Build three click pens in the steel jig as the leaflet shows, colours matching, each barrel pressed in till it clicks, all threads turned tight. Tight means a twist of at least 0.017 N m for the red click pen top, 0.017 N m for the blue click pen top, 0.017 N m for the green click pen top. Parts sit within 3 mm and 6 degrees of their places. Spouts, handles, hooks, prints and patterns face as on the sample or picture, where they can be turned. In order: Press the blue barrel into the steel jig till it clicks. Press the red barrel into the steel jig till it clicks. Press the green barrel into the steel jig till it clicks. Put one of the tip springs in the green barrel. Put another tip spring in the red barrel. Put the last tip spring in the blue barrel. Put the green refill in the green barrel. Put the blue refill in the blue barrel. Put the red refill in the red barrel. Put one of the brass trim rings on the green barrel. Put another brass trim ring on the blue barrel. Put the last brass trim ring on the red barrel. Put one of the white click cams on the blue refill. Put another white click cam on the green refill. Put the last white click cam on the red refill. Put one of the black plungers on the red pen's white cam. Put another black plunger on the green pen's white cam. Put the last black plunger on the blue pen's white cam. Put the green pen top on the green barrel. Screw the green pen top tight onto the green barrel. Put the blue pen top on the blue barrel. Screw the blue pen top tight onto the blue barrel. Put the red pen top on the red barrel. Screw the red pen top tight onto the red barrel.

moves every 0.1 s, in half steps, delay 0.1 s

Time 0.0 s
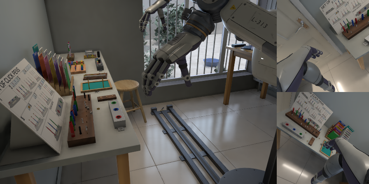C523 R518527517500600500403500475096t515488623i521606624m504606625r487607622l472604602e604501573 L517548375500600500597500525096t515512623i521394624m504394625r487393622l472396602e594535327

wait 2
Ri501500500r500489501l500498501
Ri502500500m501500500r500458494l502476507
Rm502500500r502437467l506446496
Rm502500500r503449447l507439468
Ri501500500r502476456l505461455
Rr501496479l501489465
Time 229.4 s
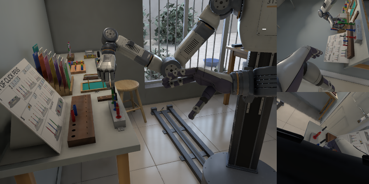C523 R466581467499600501515501401023t515528624i524566625m506566625r490540566l478539560e531567496 L526560381417552481547549427096t515512623i521394624m504394625r487393622l472396602e655551389

R500502502499392496500e426400596
R500500502499402496500e431396561
R499500504500426498500e448414533
R499500504498460498500
hold
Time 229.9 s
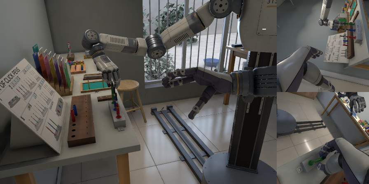C523 R466581467500600500577500436023t515528624i524566625m506566625r490540566l478539560e517546510 L526560380417552481547549427096t515512623i521394624m504394625r487393622l472396602e655551389

hold
hold
Rt500504500i500497500m500496500
Rt500505500i500495500m500495500
Rm500495500
Rt500505500i500495500m500495500
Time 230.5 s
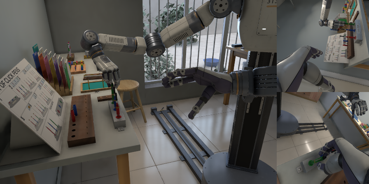C523 R466581467500600500577500436016t515531624i524562625m506562625r490540566l478539560e517546510 L526560381417552481547549427096t515512623i521394624m504394625r487393622l472396602e655551389

Rt500504500i500495500m500495500
Rt500504500i500495500m500495500
Rt500505500i500495500m500495500
Rt500501500i500499500m500499500
Rt501505498i499498499m500498498r500500499l501500499
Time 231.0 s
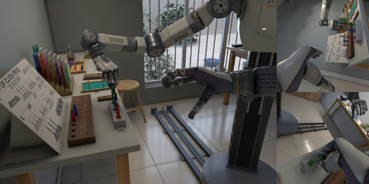C523 R466581467500600500577500436006t515535625i524557626m506557626r490540566l478539560e517546510 L526560381417552481547549427096t515512623i521394624m504394625r487393622l472396602e655551389

Rt501509496i499497498m500496497r500500497l501500497
Rt501510496i499496498
R500500500500518500500t501509497i499495498r500500497l501500497e507500521
R500498500500542500500r500500497l501500497e518506542
R502498500500572500500r500500497
R502500500500596500500i499496499m500495498r500500497l500500498
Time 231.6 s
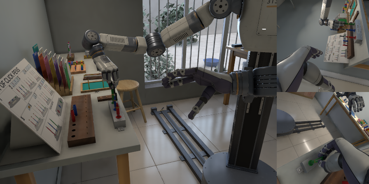C523 R466581467500600500564500423004t515537624i524556625m506557625r490540562l480539555e521548516 L526560380417552481547549427096t515512623i521394624m504394625r487393622l472396602e655551389

R502500500500612500500r500500497l500500498
R502500500500616500500
R502500500500618500500t505507498i499497499r500501498l500501498
R502500500500616500500t505508498
R502500498500616500500t506508498i499496499
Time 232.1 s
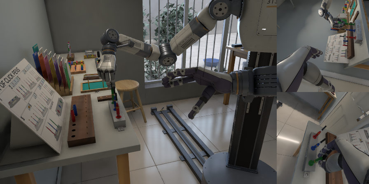C523 R467582467500600500482500402004t512537623i524556625m507557625r491540558l479539553e536563521 L526560381417552481547549427096t515512623i521394624m504394625r487393622l472396602e655551389

R502500498500616500500r499501499l500501499
R499500496500616500500e543546454
R499502496502616500500
R499502496502616500500r500502499l500501499
R499502496502616500500
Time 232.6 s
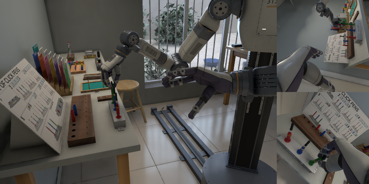C523 R467582467500600500404500472004t513537624i524556626m506556625r490541557l478541551e549576510 L526560381417552481547549427096t515512623i521394624m504394625r487393622l472396602e655551389

R499502496502616500500
R499502496502616498500
R498502498502618498500
R498502498502618498500t506508498i498495498e483486351
R498500498502608498500e496476327
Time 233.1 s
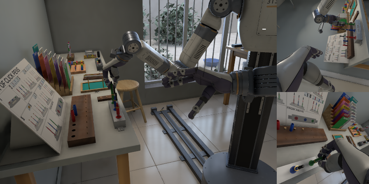C523 R466582467499600499425500566004t513537624i524556626m506556625r490543556l478542550e546577483 L526560381417552480547549427096t515512623i521394624m504394625r487393622l472396602e655551389

R501500494502594498500e500462331
R501502494502560498500e498466393
R501502496502526498500
R500502500502506498500t505508498i499496498m499497499
Rt506509498i499495498
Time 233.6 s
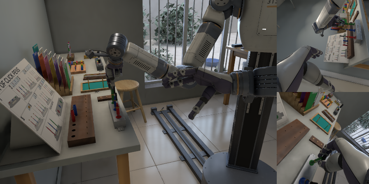C523 R466582466499600500471500596004t514537624i524556625m506556625r490543556l478542550e546571460 L526560380417552481547549427096t515512623i521394624m504394625r487393622l472396602e655551389

hold
R500500498m500497499
Rt506509497i498493498
R500500500500518500500e498486472
R498500502500540500500e492464439
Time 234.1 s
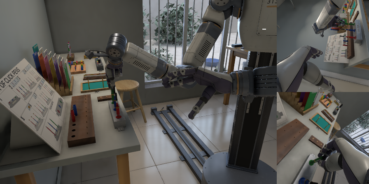C523 R466582466500600500472500596003t515538624i524557626m506555625r490543556l478542550e546571458 L526560381417552481547549427096t515512623i521394624m504394625r487393622l472396602e655551389

R498502500500570500500t505509497e480432406
R498502500500594500500e462398394
R500500498500598500500e450382410
R500500498500588498500e446384438
R500500500502558498500e462420469
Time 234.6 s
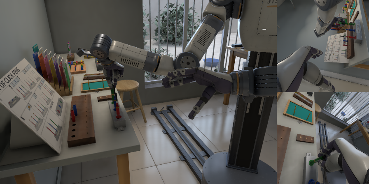C523 R466582466500600500538500593003t514538624i524557626m506555625r490543556l478542550e537547437 L526560380417552481547549427096t515512623i521394624m504394625r487393622l472396602e655551389

hold
hold
hold
R500502500500510500500e494486497
R500502500500518500500e487472494
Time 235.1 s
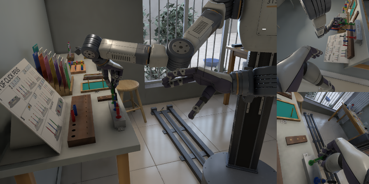C523 R466582467500600501554499584003t514538624i524557626m506555625r490543556l478542550e534542435 L526560381417552481547549427096t515512623i521394624m504394625r487393622l472396602e655551389

R498502500498522500500e481464494
R498502500500520500500e485464494
R500502500500514500500
hold
hold
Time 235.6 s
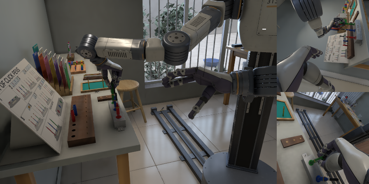C523 R466582467500600500566500575003t514538624i524557626m506555625r490543556l478542550e531535434 L526560381417552481547549427096t515512623i521394624m504394625r487393622l472396602e655551389

hold
R500504500500506500500
R500504500500512500500e490486501
hold
R498502500500506500500
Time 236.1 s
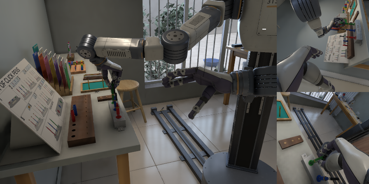C523 R466582467500600500570500571003t514538624i524557626m506555625r490543556l478542550e530533434 L526560381417552481547549427096t515512623i521394624m504394625r487393622l472396602e655551389

R498502500500502500500
hold
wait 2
R500500500
Re499488494
R500498500
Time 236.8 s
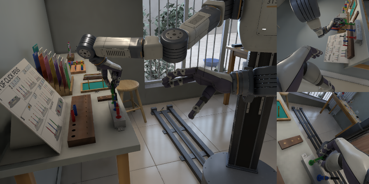C523 R466582467500600500570500571003t514538624i524557626m506555625r490543556l478542550e530533434 L526560381417552481547549427096t515512623i521394624m504394625r487393622l472396602e655551389

Rt506509497i498492497
R500500500
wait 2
Rt503505499i499496499m500499500
Rt500501500i500500501m500501500
Rt500498500i500502500m500502500
Rt500496500i500504500m500504500
Rt501491500i500509499m500510500r500499502l500499501
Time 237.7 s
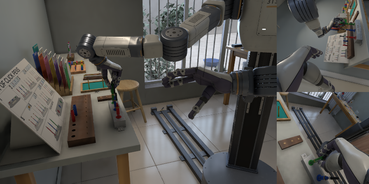C523 R466581466500600500570500571008t514535624i524559626m506557625r490543556l478542550e530532434 L526560381417552481547549427096t515512623i521394624m504394625r487393622l472396602e655551389

Rt501491500i500509499m500510500r500497503l501498505
Rt501495500i500505499m500506500r500498506l500499504
Rr500499504l501498504
R500486500500494500500i500499500r500500503l500499504
R500464500500482500500r500500502l501499504e512482480
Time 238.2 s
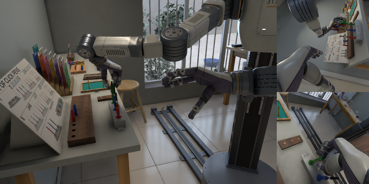C523 R466581467500600500570500572023t515528624i524566625m506566625r490540562l479539556e530532433 L526560381417552481547549427096t515512623i521394624m504394625r487393622l472396602e655551389

R500450500500458500500r500500502e530484464
R500452498500426500500r500500502
R498464496500404500500r500500502l500500501
R491474493500396500500r500500502
R485486490500394500500
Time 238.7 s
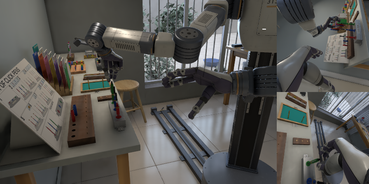C523 R465571466500600499514501599023t515528624i524566625m506566625r490540565l479539559e542533423 L526560380417552481547549427096t515512623i521394624m504394625r487393622l472396602e655551389

R480500486502394500500
R478508485502394502500e556522479
R478512485500394502500m501500500
R476512485500394500500
R474514483500394500500
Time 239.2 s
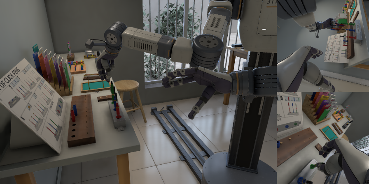C523 R460572462501600500430501571023t515528624i524566625m506566625r490540566l479539559e554538419 L526560380417552481547549427096t515512623i521394624m504394625r487393622l472396602e655551389

R463518477500408502500
R445526467500430502500
R430534457500458500500
R418542446
R416544444
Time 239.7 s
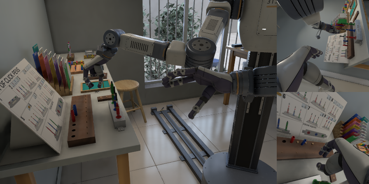C523 R446578453500600501404500527023t515528624i524566625m507566625r490540566l479539559e547540424 L526560381417552481547549427096t515512623i521394624m504394625r487393622l472396602e655551389

R416542444498500500500
R427538453
R441536461
R462526475
R482512488
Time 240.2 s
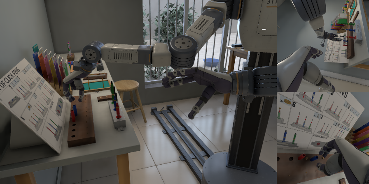C523 R429587443501600501404500526023t515528624i524566625m507566625r490540566l479539559e535539432 L526560381417552481547549427096t515512623i521394624m504394625r487393622l472396602e655551389

hold
hold
hold
hold
Re500520514
Re500542532
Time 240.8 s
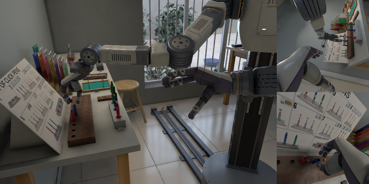C523 R429587442500600500404500527023t515528624i524566625m507566625r490540566l479539559e535541434 L526560381417552481547549427096t515512623i521394624m504394625r487393622l472396602e655551389

Re498556547
R498502500e494552551
Re491546554
Re489540558
Re488536562
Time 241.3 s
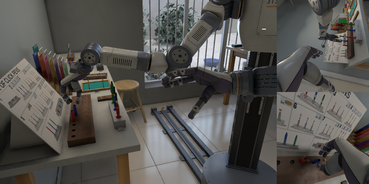C523 R428588442500600501404500527023t515528624i524566625m507566625r490540566l479539559e533553446 L526560381417552481547549427096t515512623i521394624m504394625r487393622l472396602e655551389

Re486530564
Re484524565
hold
Re494506519
hold
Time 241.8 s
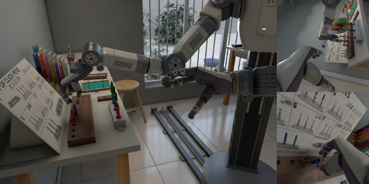C523 R428588442500600500404500527023t515528624i524566625m507566625r490540566l479539559e530558458 L526560381417552481547549427096t515512623i521394624m504394625r487393622l472396602e655551389

hold
hold
R500502500
R500516500
R502530502
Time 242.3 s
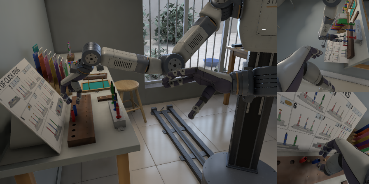C523 R429588442500600500404500527023t515528624i524566625m507566625r490540566l479539559e530558458 L526560381417552481547549427096t515512623i521394624m504394625r487393622l472396602e655551389

R502534502
R500524500
R500512500
R500504500
hold
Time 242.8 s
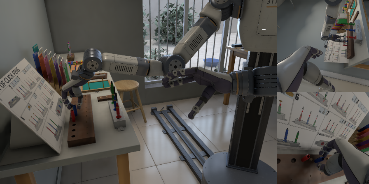C523 R429594442500600500404500527023t515528624i524566625m507566625r490540566l479539559e531559459 L526560381417552481547549427096t515512623i521394624m504394625r487393622l472396602e655551389

hold
Rt500504500i500496500m500495500
hold
Rt500504500i500496500m500495500
Rt500504500i500496500m500495500
Rt500504500i500496500m500495500
Rt500504500i500495500m500495500
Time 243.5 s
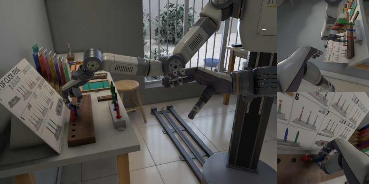C523 R429594442500600500404500527013t515532624i524561625m507560625r490540566l479539559e531559459 L526560381417552481547549427096t515512623i521394624m504394625r487393622l472396602e655551389

Rt500504500i500495500m500495500
Rt500499500i500495500m499500500
Ri500495500
Rt500503499i499499500m500498499
Rt500508498m500496498r500500499l500501499
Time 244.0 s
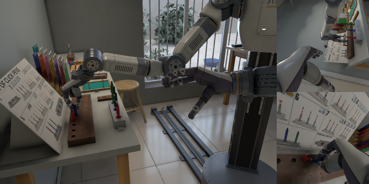C523 R429594442500600500404500527007t515533625i524554626m506557626r490540566l479539559e531559459 L526560381417552481547549427096t515512623i521394624m504394625r487393622l472396602e655551389

Ri499500499m500496499r500500497l500501498
R500490500500498500500t500506499l501500497
R500472500500496500500i500497499r500500497l500500497
R500446500500486500500t500504499r500501498
R500422500500470500500
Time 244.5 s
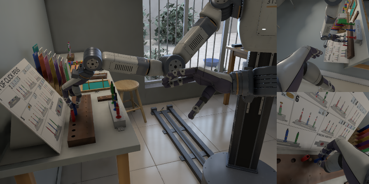C523 R429591442500600500403500525005t515536625i524555625m506556626r490540563l479539557e531559459 L526560381417552481547549427096t515512623i521394624m504394625r487393622l472396602e655551389

R500406500500454500500
R502398502498442500500
R519406504498434500500
R541422509500432500500
R566450514500432500500
